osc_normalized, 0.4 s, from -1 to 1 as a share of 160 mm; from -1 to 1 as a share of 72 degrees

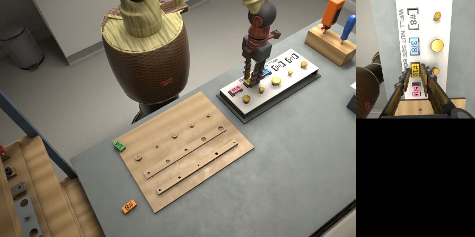R 443 258 72, -1 -1 -100, 99 11 -1, 30. Base. Camera 1026 -256 891, -55 19 -81, 45 89 -9

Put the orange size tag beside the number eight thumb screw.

[0.028, -0.084, 0.091, 0.005, -0.004, 0.000, 0.50, 0.000, 0.000, 0.000]
